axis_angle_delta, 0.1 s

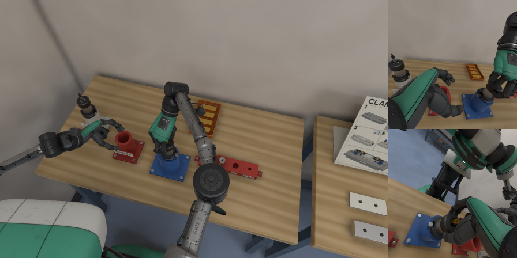R 515 -69 196, 1 2 -100, -97 25 -1, 45, tips 14 13 125, 24 73 125, 6 74 125, -10 41 66, -21 39 60. L 481 105 223, 14 -70 -70, -98 -20 0, 62, tips 15 -9 124, 24 -85 125, 6 -85 125, -10 -40 66, -21 -40 60. Base. Camera 93 -269 1046, 51 12 -85, 25 -97 1

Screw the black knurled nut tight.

right position: 0.0 0.1 0.1; rotation: 0.00 0.00 -1.00 14.0; gripper: 4.3; thumb: 0.1 0.7 -0.1; index: 0.0 0.2 0.0; middle: 0.0 0.3 0.0; ring: 0.0 0.0 -0.1; little: 0.0 0.0 -0.1
left position: 0.0 0.0 0.0; rotation: 0.45 -0.73 -0.51 0.1; gripper: 6.2; thumb: 0.0 0.0 0.0; index: 0.0 0.0 0.0; middle: 0.0 0.0 0.0; ring: 0.0 0.0 0.0; little: 0.0 0.0 -0.1
base: 0.0 0.0 0.0
